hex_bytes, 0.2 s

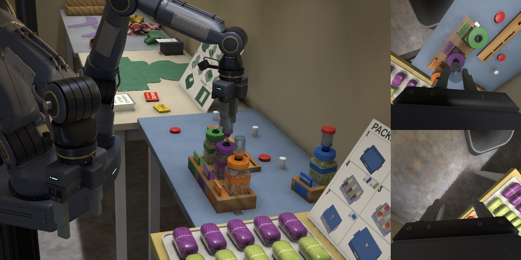R -185 506 785, 0 100 0, 47 0 88, 76. L 109 533 1349, 0 100 0, 59 0 80, 30. Base. Camera 742, 1 39 92, 100 -3 0

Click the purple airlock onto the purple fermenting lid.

80080080080080080050080C807800800800800D24800800800
